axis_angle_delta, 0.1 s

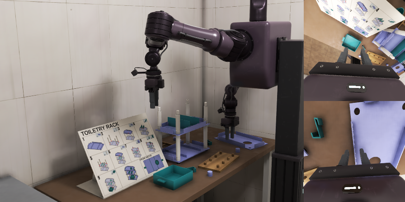R 349 -370 41, 0 0 -100, -27 -96 0, 34. L 415 268 352, 0 0 -100, 34 -94 0, 40. Base. Camera -526 1471 685, 61 -77 -20, -79 -62 -3

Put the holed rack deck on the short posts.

right position: 0.1 0.0 -1.6; rotation: 0.17 -0.96 -0.24 0.1
left position: 0.0 0.0 0.0; rotation: -0.99 -0.13 -0.08 0.1
base: 0.0 0.0 0.0
